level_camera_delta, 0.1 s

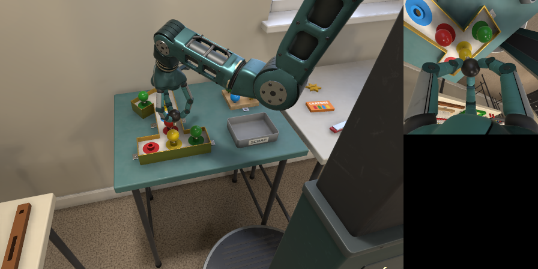R -86 486 610, 7 99 -15, 46 -17 -87, 32, tips 0 -25 152, 21 12 152, -20 12 152. Base. Camera 637, 0 68 73, 100 1 0

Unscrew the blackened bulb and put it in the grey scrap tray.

R552501515500518498485t500522490i475483484m524485485 B500500500
